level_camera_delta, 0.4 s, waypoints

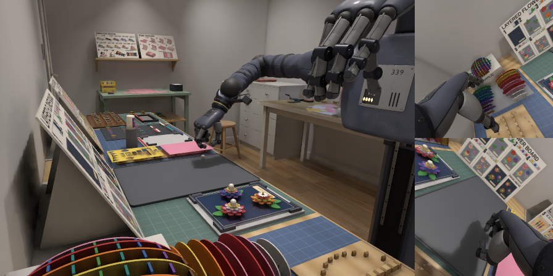R 9 288 924, 0 100 0, -80 0 -60, 10, tips 17 29 107, 17 65 108, 6 43 74, -10 40 66, -21 39 60. L 178 30 369, 0 100 0, 88 0 48, 96, tips 15 12 123, 21 -106 124, 4 -106 125, -13 -107 122, -28 -104 102. Base. Camera 345, 0 26 96, 100 -2 0

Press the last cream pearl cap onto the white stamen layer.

R489527554500500500501t500500500i500500500m500500500r500500499l500500500 L500500500 B500500500
